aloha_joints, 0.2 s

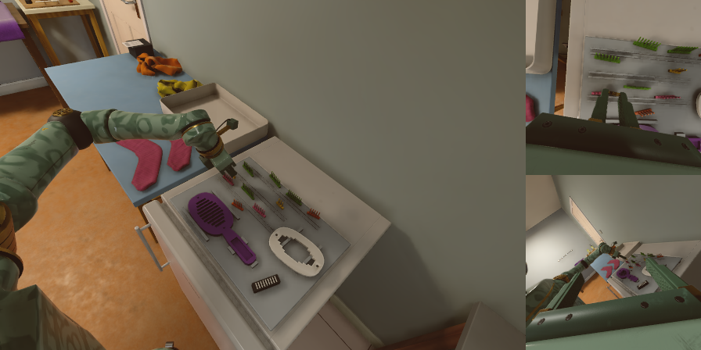R joints 21 56 20 128 -70 70 -29, 384 -195 335, 31 95 -5, 87 -30 -39, 110. L joints 75 68 -64 108 -142 93 12, 532 400 74, 43 1 -90, 2 -100 -1, 18. Torso joints 276. Camera 300 -51 613, 42 53 -74, 84 -54 10
[1.317, 1.186, -1.123, 1.893, -2.483, 1.617, 0.212, 0.17, 0.372, 0.978, 0.346, 2.228, -1.228, 1.220, -0.508, 1.00, 0.276]

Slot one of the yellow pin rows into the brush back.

[1.278, 1.246, -1.096, 1.957, -2.287, 1.502, -0.095, 0.10, 0.375, 0.979, 0.343, 2.227, -1.228, 1.220, -0.509, 1.00, 0.276]
